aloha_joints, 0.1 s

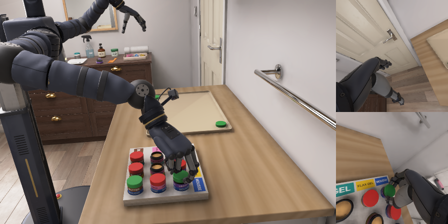R joints 74 101 -93 89 -122 51 -114, 374 -722 61, 0 -1 -100, 49 -87 0, 33, tips 14 23 124, 23 72 125, 6 71 125, -10 43 56, -22 42 51. L joints 91 61 -56 117 75 -98 50, 495 269 320, 0 0 -100, -100 0 0, 96, tips 15 12 123, 21 -106 124, 4 -106 125, -13 -107 122, -28 -104 102. Torso joints 680. Base. Camera 183 -1261 467, 28 88 -38, 95 -32 -6
[1.582, 1.065, -0.979, 2.040, 1.317, -1.718, 0.867, 1.00, 0.015, 0.012, 0.123, 0.021, -0.106, 0.124, 0.004, -0.106, 0.125, -0.013, -0.107, 0.122, -0.028, -0.104, 0.102, 1.291, 1.765, -1.617, 1.554, -2.132, 0.886, -1.992, 0.34, 0.014, 0.023, 0.124, 0.023, 0.072, 0.125, 0.006, 0.071, 0.125, -0.010, 0.043, 0.056, -0.022, 0.042, 0.051, 0.680, 0.000, 0.000, 0.000]

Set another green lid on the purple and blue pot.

[1.581, 1.065, -0.979, 2.040, 1.317, -1.717, 0.866, 1.00, 0.015, 0.012, 0.123, 0.021, -0.106, 0.124, 0.004, -0.106, 0.125, -0.013, -0.107, 0.122, -0.028, -0.104, 0.102, 1.286, 1.762, -1.622, 1.555, -2.137, 0.879, -1.981, 0.19, 0.016, 0.045, 0.118, 0.022, 0.060, 0.122, 0.006, 0.060, 0.121, -0.011, 0.043, 0.056, -0.022, 0.042, 0.051, 0.680, 0.000, 0.000, 0.000]
